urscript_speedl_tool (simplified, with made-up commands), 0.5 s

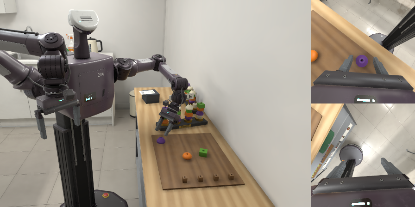R -301 384 684, 0 100 0, -62 0 -78, 110. L 55 630 1119, -43 82 -38, -66 0 75, 62. Base. Camera 702, 1 38 92, 100 -3 0

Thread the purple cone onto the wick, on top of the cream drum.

right: speedl(in_tool([0.000, 0.000, 0.000, 0.00, 0.00, 0.00]), a=5)
right: rq_move(0)
left: speedl(in_tool([-0.012, -0.005, 0.023, 0.00, 0.00, 0.00]), a=5)
left: rq_move(111)
set_base([0.000, 0.000, 0.000])
